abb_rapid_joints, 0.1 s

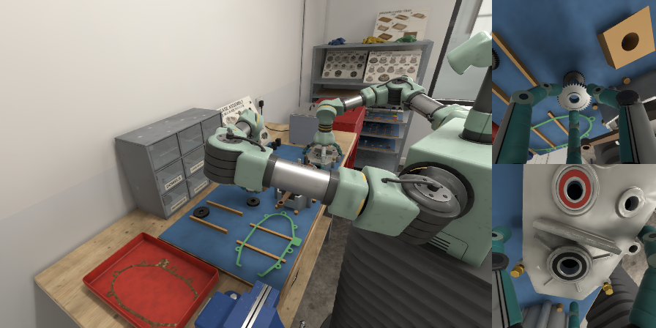R joints 106 35 -117 91 -103 87 19, 544 -214 36, 1 -2 -100, -99 -14 0, 142, tips 0 -99 136, 86 49 135, -85 49 136. L joints 106 40 -104 96 -111 102 -45, 523 227 92, 0 0 -100, 39 -92 0, 44, tips 0 30 146, 25 -14 146, -27 -15 146. Torso joints 353. Base. Camera -47 655 567, 72 -51 -47, -60 -80 -6
T_ROB_R: MoveAbsJ [106.0,34.5,-116.5,91.3,-103.2,87.2,18.6], vmax, fine, tool0;
T_ROB_R: g_MoveTo 142.1;
T_ROB_R: Set_thumb [0.0,-98.9,135.5];
T_ROB_R: Set_index [86.0,49.3,135.2];
T_ROB_R: Set_middle [-85.3,49.4,135.6];
T_ROB_L: MoveAbsJ [105.6,40.5,-104.1,96.0,-111.0,102.4,-45.2], vmax, fine, tool0;
T_ROB_L: g_MoveTo 43.8;
T_ROB_L: Set_thumb [0.0,29.7,146.2];
T_ROB_L: Set_index [25.5,-14.5,145.7];
T_ROB_L: Set_middle [-26.8,-15.2,146.0];
Set_torso [352.6];
Set_base [0.0,0.0,0.0];

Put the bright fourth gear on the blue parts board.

T_ROB_R: Set_index [85.7,49.1,135.4];
T_ROB_R: Set_middle [-85.1,49.2,135.8];
T_ROB_L: MoveAbsJ [105.2,40.5,-104.1,96.0,-111.2,102.0,-45.1], vmax, fine, tool0;
T_ROB_L: g_MoveTo 29.3;
T_ROB_L: Set_thumb [0.0,19.4,142.6];
T_ROB_L: Set_index [14.4,-8.8,141.3];
T_ROB_L: Set_middle [-14.0,-6.3,140.3];
Set_base [0.0,-0.1,0.0];
